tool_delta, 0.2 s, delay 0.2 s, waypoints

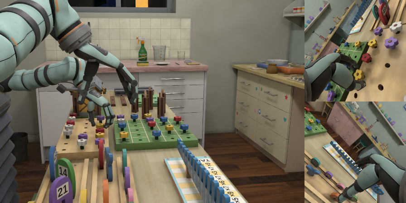R -89 136 624, 0 100 0, 99 0 15, 81, tips 13 -10 103, 18 89 104, 3 90 105. L -171 307 1023, 1 100 0, -95 0 32, 35, tips 13 -15 104, 20 -63 105, 6 -63 105. Base. Camera 334, 0 22 98, 100 0 0

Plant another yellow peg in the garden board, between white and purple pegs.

R500500500 L500500502500500499484t500490500i500510500m500510500 B500500500
